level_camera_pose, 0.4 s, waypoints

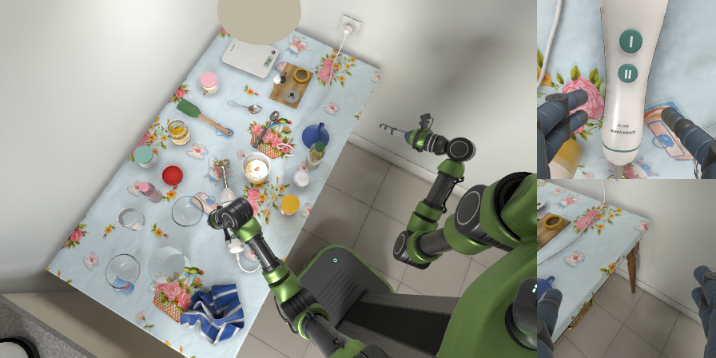R 518 1058 551, -13 63 77, 99 0 17, 126, tips 0 -75 146, 12 74 147, -12 74 147. L -106 1198 228, 11 98 17, -97 15 -18, 72, tips 0 44 145, 12 -46 147, -12 -46 147. Base. Camera 1264, 3 95 30, 100 -3 0
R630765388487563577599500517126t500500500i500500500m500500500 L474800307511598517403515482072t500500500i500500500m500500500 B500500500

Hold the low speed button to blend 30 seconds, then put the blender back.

L475807308511598518403514482076t500504500
